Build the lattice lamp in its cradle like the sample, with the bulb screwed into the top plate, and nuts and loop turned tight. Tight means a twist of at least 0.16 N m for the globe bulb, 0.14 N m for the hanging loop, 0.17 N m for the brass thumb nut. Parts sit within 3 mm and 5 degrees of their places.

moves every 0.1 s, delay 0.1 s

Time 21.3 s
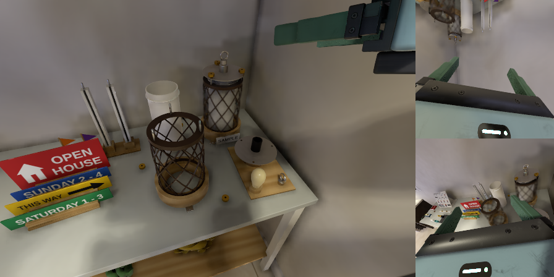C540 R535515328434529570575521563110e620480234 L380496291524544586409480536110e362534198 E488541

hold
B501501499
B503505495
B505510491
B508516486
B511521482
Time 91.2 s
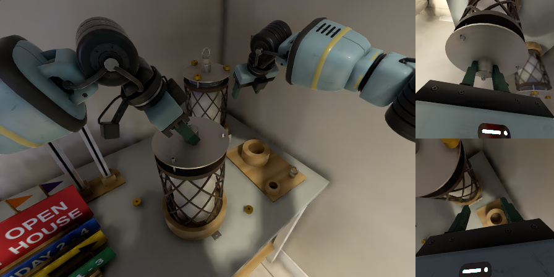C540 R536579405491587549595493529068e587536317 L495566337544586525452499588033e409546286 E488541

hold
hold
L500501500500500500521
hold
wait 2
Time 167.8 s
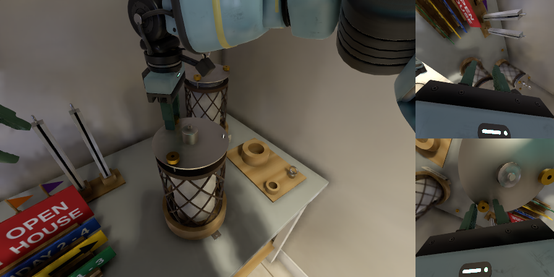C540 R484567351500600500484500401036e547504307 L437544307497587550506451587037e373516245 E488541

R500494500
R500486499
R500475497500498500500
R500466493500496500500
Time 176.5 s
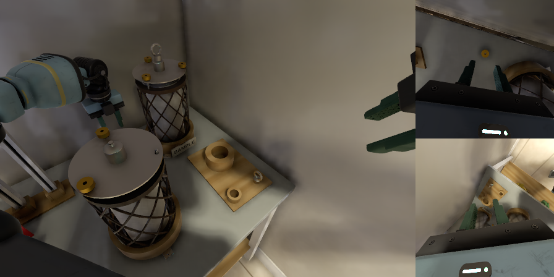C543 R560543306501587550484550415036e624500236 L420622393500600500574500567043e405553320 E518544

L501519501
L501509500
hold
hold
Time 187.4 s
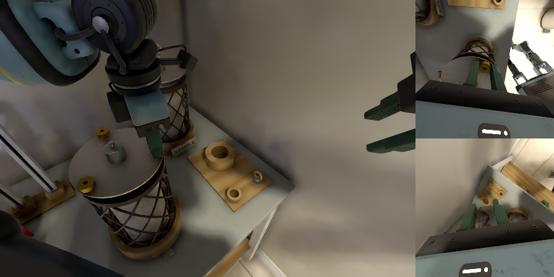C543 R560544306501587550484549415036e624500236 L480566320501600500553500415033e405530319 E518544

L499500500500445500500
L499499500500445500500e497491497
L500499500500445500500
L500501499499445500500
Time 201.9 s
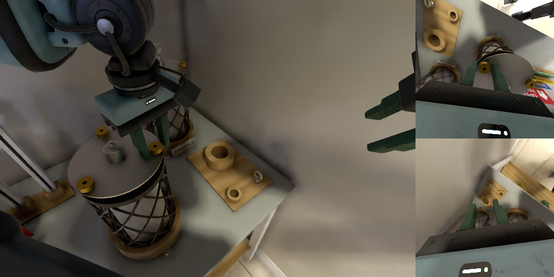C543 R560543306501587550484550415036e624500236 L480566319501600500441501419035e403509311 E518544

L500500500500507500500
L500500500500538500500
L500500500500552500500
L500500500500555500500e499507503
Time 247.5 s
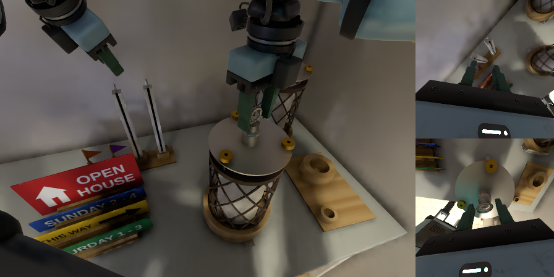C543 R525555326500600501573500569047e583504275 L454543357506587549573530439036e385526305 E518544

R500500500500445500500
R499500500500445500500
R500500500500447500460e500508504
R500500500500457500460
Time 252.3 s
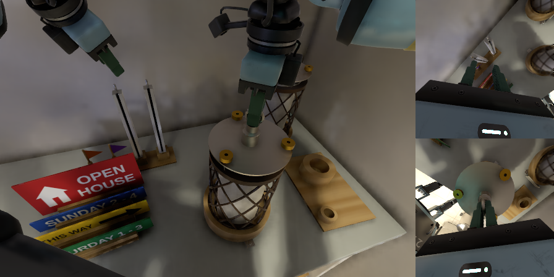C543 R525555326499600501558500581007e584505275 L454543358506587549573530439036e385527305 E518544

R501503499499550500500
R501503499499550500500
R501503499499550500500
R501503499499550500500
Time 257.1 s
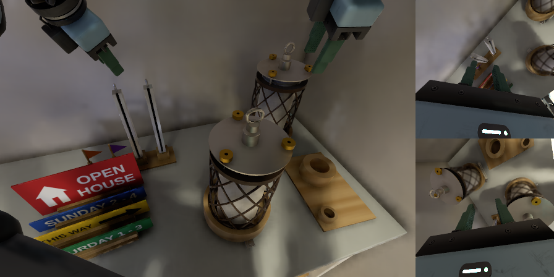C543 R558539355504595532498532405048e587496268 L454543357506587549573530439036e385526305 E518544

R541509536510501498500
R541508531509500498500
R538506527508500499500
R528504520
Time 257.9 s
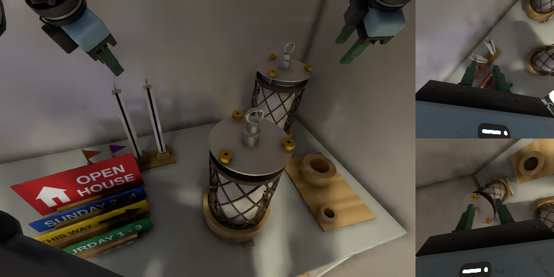C543 R585543377507587549498549413048e590508274 L454543357506587549573530439036e385526305 E518544

R500500500
hold
hold
hold
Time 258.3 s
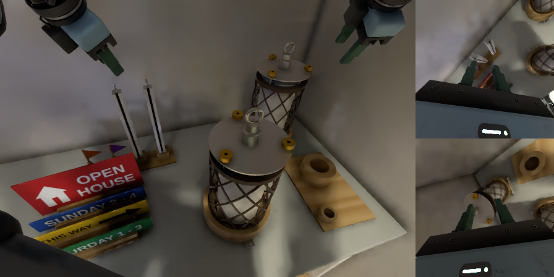C543 R585543377507587550498550413048e590508274 L454543357506587549573530439036e385526305 E518544

hold
hold
hold
hold
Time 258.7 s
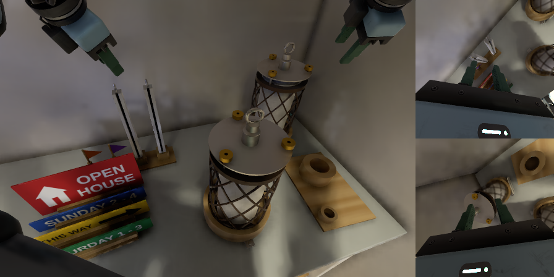C543 R584543377507587550498550413048e590508274 L454543357506587549573530439036e385526305 E518544

hold
hold
hold
hold
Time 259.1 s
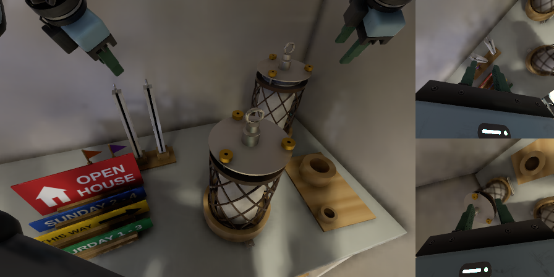C543 R584543377507587550498550413048e590508274 L454543357506587549573530439036e385526305 E518544

done
